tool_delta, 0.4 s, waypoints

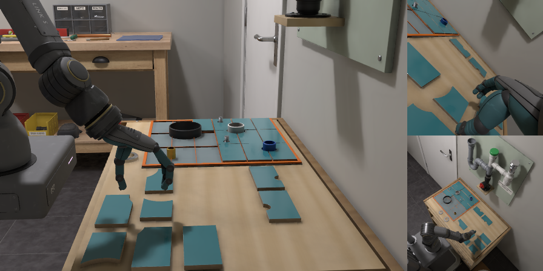R -106 325 724, 5 100 0, 100 -5 4, 60, tips 13 3 104, 18 76 105, 4 76 105. Base. Camera 406, 0 31 95, 100 0 0

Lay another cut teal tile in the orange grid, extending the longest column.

R409454519499500500501t500500500i500500500m500500500 B500500500
